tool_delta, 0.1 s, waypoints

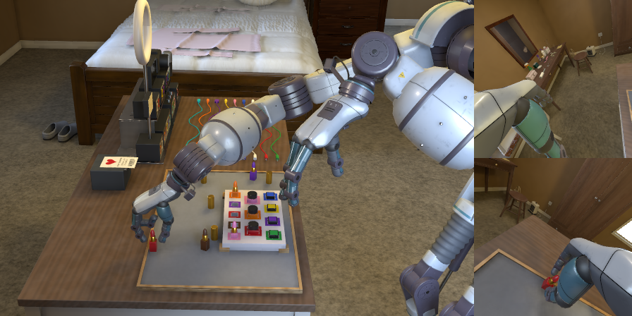R -217 908 1282, 0 100 1, -100 0 3, 16, tips 21 33 153, 23 83 155, 9 54 93. L 154 531 937, 0 100 0, 74 0 67, 119, tips 22 14 152, 30 -130 154, 6 -130 154. Camera 962, 1 46 89, 100 -2 0

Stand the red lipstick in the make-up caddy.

R500500509500500499493t500505500i500496500m500501500 L500500500500501501500
